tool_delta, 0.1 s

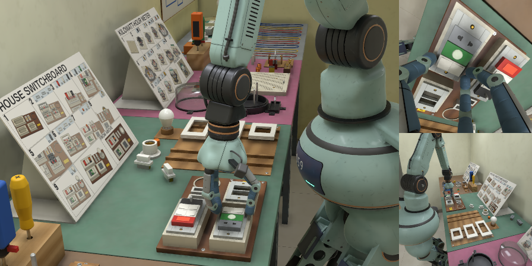R 24 549 922, -6 100 -4, -98 -5 18, 36, tips 0 -59 146, 6 5 148, -10 5 148. Base. Camera 611, -1 39 92, 100 3 0

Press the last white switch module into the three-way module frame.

R501501490500500500501t500499500i502500499m500500499 B500500500
